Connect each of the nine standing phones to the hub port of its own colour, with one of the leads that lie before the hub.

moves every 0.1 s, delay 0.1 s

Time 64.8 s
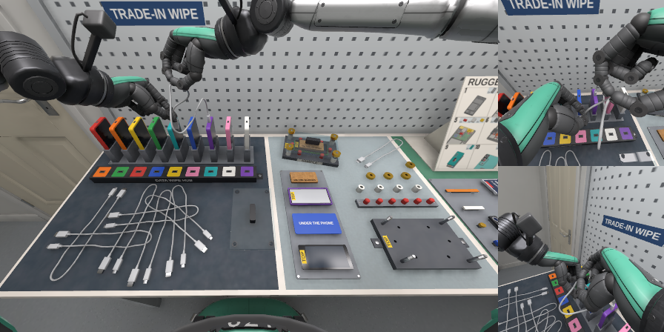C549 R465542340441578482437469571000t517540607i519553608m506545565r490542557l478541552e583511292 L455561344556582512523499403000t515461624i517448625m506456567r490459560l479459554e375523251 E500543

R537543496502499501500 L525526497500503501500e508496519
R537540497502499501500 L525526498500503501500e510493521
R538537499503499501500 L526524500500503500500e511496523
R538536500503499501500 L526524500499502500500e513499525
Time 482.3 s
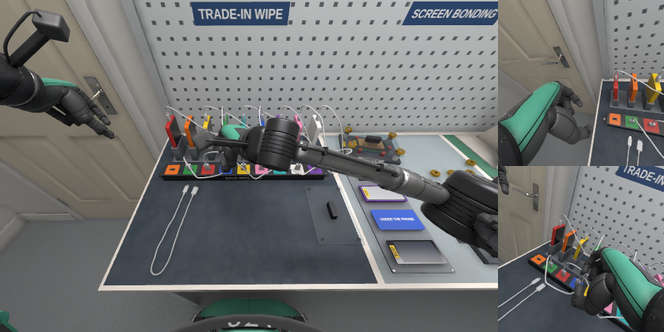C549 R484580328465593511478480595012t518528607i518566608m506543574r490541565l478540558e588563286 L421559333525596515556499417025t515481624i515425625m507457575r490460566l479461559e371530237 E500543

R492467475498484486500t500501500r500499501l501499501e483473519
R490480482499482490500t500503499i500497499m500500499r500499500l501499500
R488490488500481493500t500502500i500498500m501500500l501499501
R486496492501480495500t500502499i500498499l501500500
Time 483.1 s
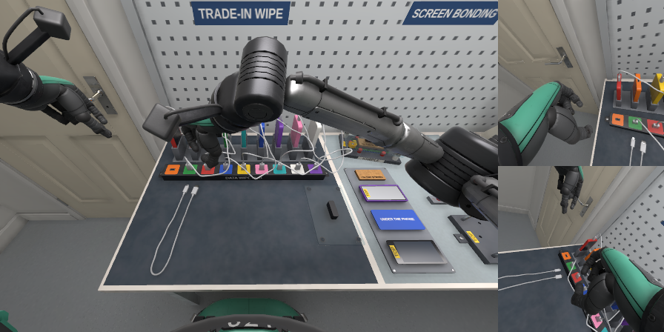C549 R476566315487599501432490573009t518530607i518564608m507543574r490540566l479539560e579551295 L420558333523596516557500418025t515481624i515425625m507457575r490460566l479461559e371530238 E500543

R485501493501480497500
R485501493502480497500
R486501493502480497500
R486501494501481497500
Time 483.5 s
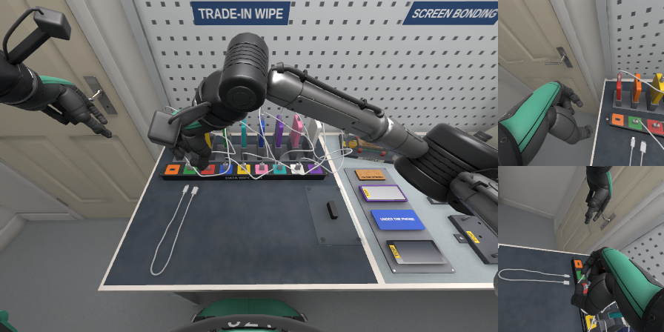C549 R470567312492600499414493550009t518530606i518564608m506543574r490540566l479539560e574550296 L420558333523596516557500418025t515481624i515425625m507457575r490460566l479461559e371530238 E500543

R486501494501481497500
R486501494501482498500
R487501494501483498500
R489501494501485498500
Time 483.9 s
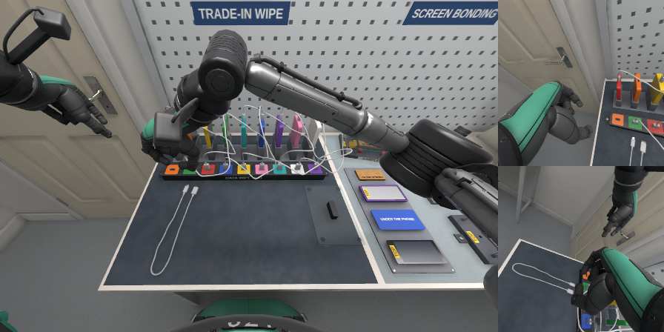C549 R464567309497600499403497525009t518530606i518564608m506543574r490540566l479539560e568550298 L420558333523596516557500418025t515481624i515425625m507457575r490460566l479461559e371530238 E500543

R491501496501488498500
R494501497501491499500
R496500498501494499500
R498500499
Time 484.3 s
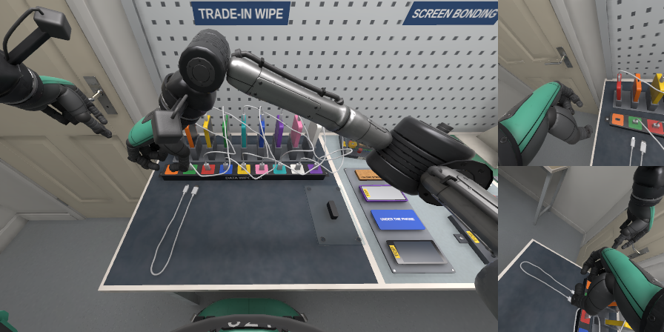C549 R461568308499600500400499507009t518530606i518564608m506543574r490540566l479539560e563549299 L420558333523596516557500418025t515481624i515425625m507457575r490460566l479461559e372530238 E500543

R499500499500499500500
hold
hold
hold
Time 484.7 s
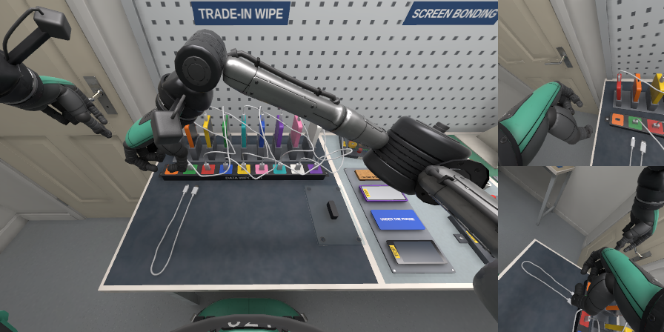C549 R460568307500600500400500504009t518530606i518564608m506543574r490540566l479539560e562549299 L420558333523596516557500418025t515481624i515425625m507457575r490460566l479461559e371530238 E500543

B500507501
B500517502
B501525502
B501523502
L496501500 B500513502
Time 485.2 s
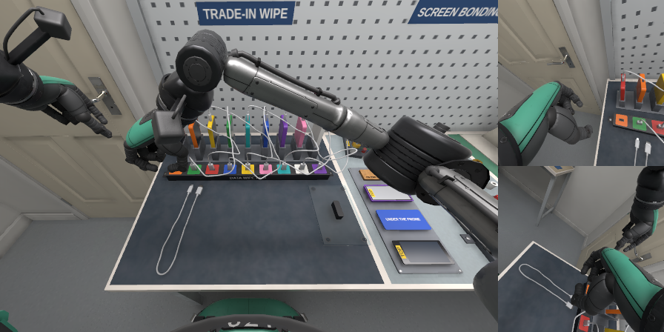C549 R460568307499600500400499504009t518530606i518564608m506543574r490540566l479539560e561549299 L420558333522596516557500418025t515481624i515425625m507457575r490460566l479461559e370530238 E500543

hold
hold
hold
hold
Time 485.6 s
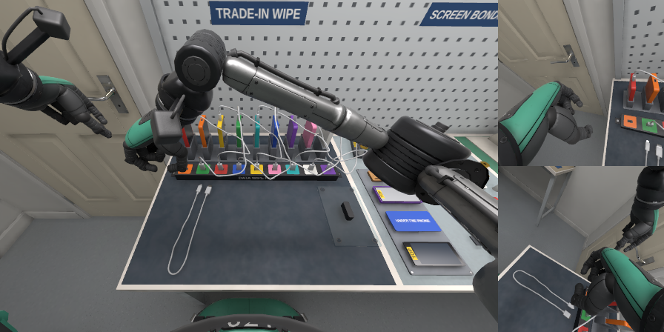C549 R460568307500600500400500504009t518530606i518564608m506543574r490540566l479539560e562549299 L420558333523596516557500418025t515481624i515425625m507457575r490460566l479461559e372530238 E500543

hold
hold
hold
hold
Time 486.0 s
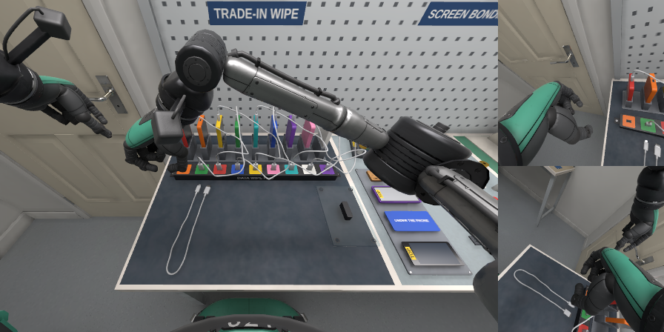C549 R460568307500600500400500504009t518530606i518564608m506543574r490540566l479539560e563549299 L420558333523596516557500418025t515481624i515425625m507457575r490460566l479461559e372530238 E500543

hold
hold
R499505497 L505500502
R499510494 L512500505
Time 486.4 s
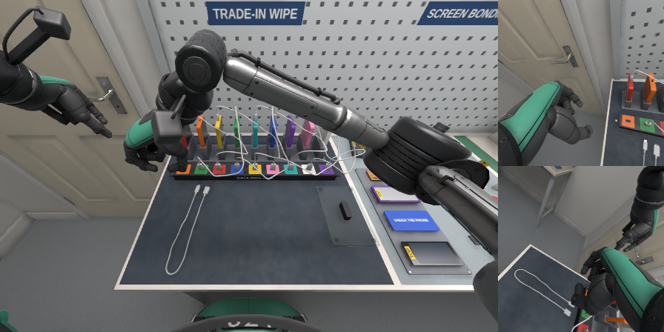C549 R460568307499600500400499504009t518530606i518564608m506543574r490540566l479539560e562549299 L420558333523596516557500418025t515481624i515425625m507457575r490460566l479461559e371530238 E500543

R501516490500501500500 L522500509
R501520488500502500500 L528501511
R501527485500502500500 L536501514
R501533482500502500500 L539501516
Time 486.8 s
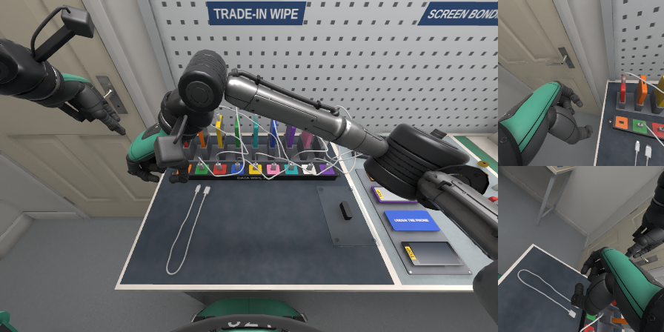C549 R460574304500600500400500506009t518530606i518564608m506543574r490540566l479539560e564552298 L428558336523596516557500418025t515481624i515425625m507457575r490460566l479461559e373528246 E500543

R501537479500502500500 L526501513
R500539478500502500500 L505501506
R500538481500502500500 L477500496
R499536485 L456499487
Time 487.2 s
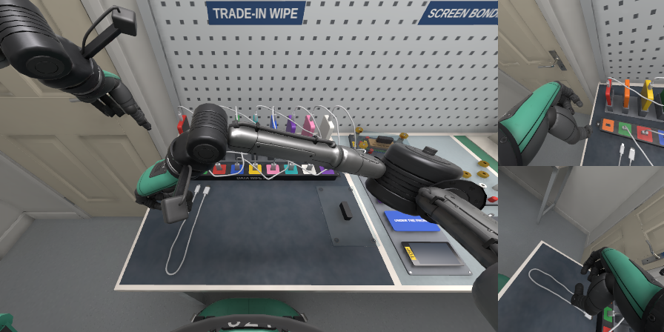C549 R460589296500600500400500509009t518530606i518564608m506543574r490540566l479539560e566560295 L438559341523596515557500418025t515481624i515425625m507457575r490460566l479461559e376525256 E500543

R499532492500501500500 L446499483500501500500
R499527497 L446498483
R500520500 L450499484
R501514501 L455499486500500500500
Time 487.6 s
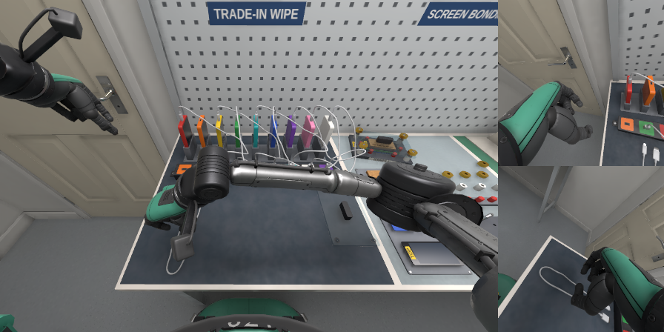C549 R460602292500600500400500510009t518530606i518564608m506543574r490540566l479539560e568566292 L419559335523596515556500417025t515481624i515425625m507457575r490460566l479461559e372530239 E500543

R501508500 L461499488
L468499490e500509476
Re500497502 L476499492e501509484
L484500495
